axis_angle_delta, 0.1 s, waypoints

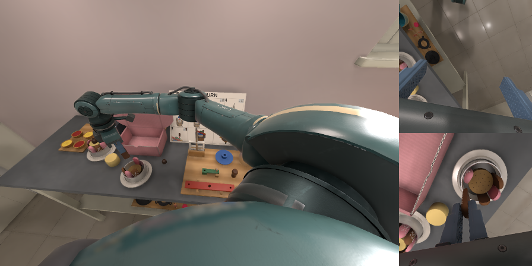R 555 -57 153, -1 -1 -100, -100 9 0, 10. L 300 230 386, 0 0 -100, 0 100 0, 110. Base. Head -43 45. Camera 89 -56 579, 52 -49 -70, -69 -73 0

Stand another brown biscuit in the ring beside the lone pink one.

right position: 0.0 0.0 0.0; rotation: -0.20 0.16 -0.97 0.4; gripper: 0.8
left position: 0.0 0.0 0.0; rotation: 0.68 0.73 -0.12 0.4
base: 0.0 0.0 0.0
head: 0.7 -0.1
